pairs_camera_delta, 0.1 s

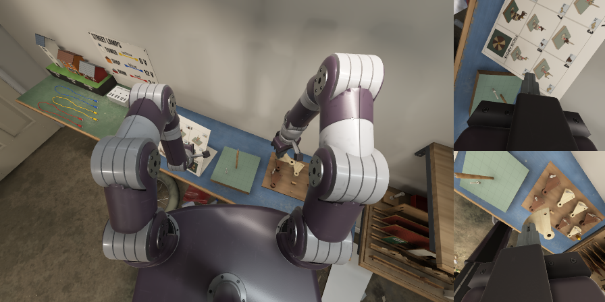R 222 13 808, 0 50 87, 91 -37 21, 4. L -163 2 898, 4 -17 99, 5 -98 -17, 0. Base. Camera 1004, 0 -50 -87

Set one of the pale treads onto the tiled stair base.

R: position x=-42 y=-17 z=-19 rotation rx=-0.2 ry=-13.3 rz=-22.9 grip=-4 | L: position x=+0 y=+0 z=+0 grip=+1 | base forward=+0 left=+0 turn_left=+0.0
